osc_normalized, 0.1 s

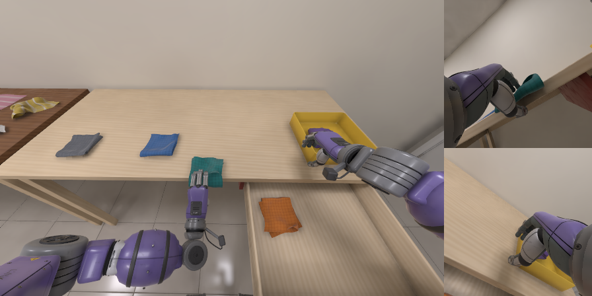R 484 -284 918, 34 0 -94, 94 0 34, 49, tips 15 14 124, 21 79 125, 4 79 125, -13 80 122. L 450 65 798, 90 0 -43, -43 0 -90, 46, tips 15 -17 124, 21 -78 125, 4 -79 125, -13 -76 122. Base. Head 0 48. Camera 172 0 1291, 67 0 -74, 0 -100 0

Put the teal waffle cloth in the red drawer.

[0.000, 0.000, 0.000, 0.000, 0.000, 0.000, -0.03, 0.000, 0.000, 0.000, 0.000, 0.000, 0.000, 0.000, 0.000, 0.000, 0.000, 0.000, 0.000, 0.003, 0.000, 0.005, 0.000, 0.000, 0.000, 0.21, 0.000, 0.000, 0.000, 0.000, 0.000, 0.000, 0.000, 0.000, 0.000, 0.000, 0.000, 0.000, 0.000, 0.000, 0.000, 0.000, 0.000]
